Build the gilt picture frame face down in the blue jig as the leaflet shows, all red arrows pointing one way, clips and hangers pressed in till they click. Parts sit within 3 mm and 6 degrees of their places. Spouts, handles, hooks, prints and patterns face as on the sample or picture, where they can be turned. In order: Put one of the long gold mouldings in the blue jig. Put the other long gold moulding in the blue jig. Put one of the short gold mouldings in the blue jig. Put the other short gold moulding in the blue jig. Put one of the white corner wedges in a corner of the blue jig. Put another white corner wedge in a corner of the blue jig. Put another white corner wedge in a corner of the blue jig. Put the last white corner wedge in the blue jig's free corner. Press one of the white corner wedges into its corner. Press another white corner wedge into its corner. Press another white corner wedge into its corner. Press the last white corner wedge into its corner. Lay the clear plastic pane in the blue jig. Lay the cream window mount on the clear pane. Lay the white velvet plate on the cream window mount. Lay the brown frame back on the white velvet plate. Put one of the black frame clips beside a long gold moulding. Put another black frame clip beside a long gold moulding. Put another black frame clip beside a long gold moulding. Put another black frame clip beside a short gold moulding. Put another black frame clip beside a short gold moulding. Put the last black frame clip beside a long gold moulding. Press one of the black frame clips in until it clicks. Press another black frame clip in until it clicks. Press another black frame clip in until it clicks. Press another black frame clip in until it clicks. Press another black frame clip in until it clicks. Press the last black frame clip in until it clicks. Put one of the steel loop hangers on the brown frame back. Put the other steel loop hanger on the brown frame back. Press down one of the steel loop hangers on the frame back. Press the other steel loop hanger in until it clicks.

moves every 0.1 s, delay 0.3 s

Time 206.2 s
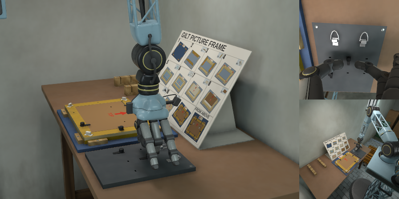C518 R493627520500600500537500407028t500473658i530624657m500525660r470625657e471444519

R500513501500499500500
R499507501
hold
hold
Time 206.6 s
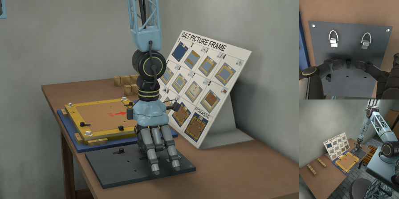C518 R493632520499600501538501408028t500473658i530624657m500525660r470625657e472448518

R500500499
hold
Rt500503501m500496500
Rt500505501m500495500
